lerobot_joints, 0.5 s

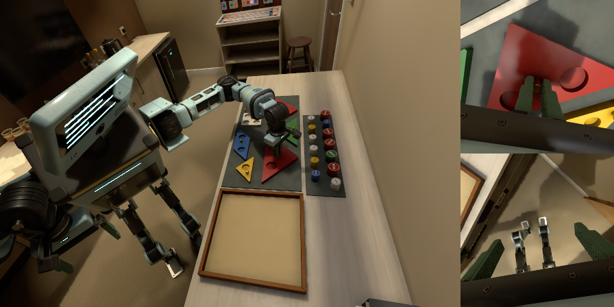R joints 155 35 -88 109 122 -100 78, 413 -129 274, 0 0 -100, 0 -100 0, 110. L joints 132 97 -98 106 89 -91 13, 374 568 47, 0 -1 -100, 8 -100 1, 13. Torso joints 324. Base. Camera 850 71 767, -62 35 -70, 62 76 -17
{"right_j1.pos": 154.7, "right_j2.pos": 34.5, "right_j3.pos": -87.9, "right_j4.pos": 108.8, "right_j5.pos": 122.0, "right_j6.pos": -100.0, "right_j7.pos": 77.7, "right_grip.pos": 100, "left_j1.pos": 131.6, "left_j2.pos": 97.4, "left_j3.pos": -98.4, "left_j4.pos": 105.9, "left_j5.pos": 89.5, "left_j6.pos": -90.6, "left_j7.pos": 13.1, "left_grip.pos": 12, "t1.pos": 324.5, "forward.pos": 0.0, "left.pos": 0.0, "turn_left.pos": 0.0}

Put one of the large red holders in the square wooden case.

{"right_j1.pos": 154.7, "right_j2.pos": 34.6, "right_j3.pos": -87.9, "right_j4.pos": 108.8, "right_j5.pos": 122.0, "right_j6.pos": -100.0, "right_j7.pos": 77.7, "right_grip.pos": 100, "left_j1.pos": 133.9, "left_j2.pos": 95.1, "left_j3.pos": -91.2, "left_j4.pos": 106.5, "left_j5.pos": 92.3, "left_j6.pos": -99.7, "left_j7.pos": 11.6, "left_grip.pos": 0, "t1.pos": 324.5, "forward.pos": -0.1, "left.pos": 0.1, "turn_left.pos": 0.0}
